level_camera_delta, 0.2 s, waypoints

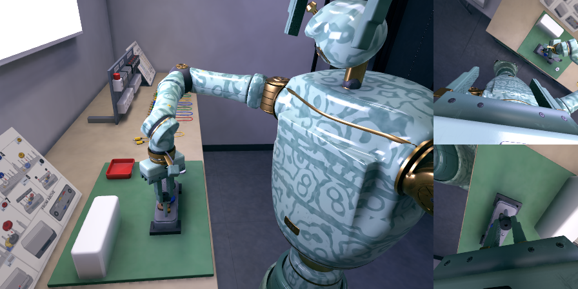R -126 495 599, 0 100 0, -75 0 -66, 23. L 142 36 384, -15 99 -8, -44 0 90, 110. Base. Camera 631, 2 48 88, 100 -4 0

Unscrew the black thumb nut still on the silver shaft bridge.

R500500500499448501490 L500500500 B500500500
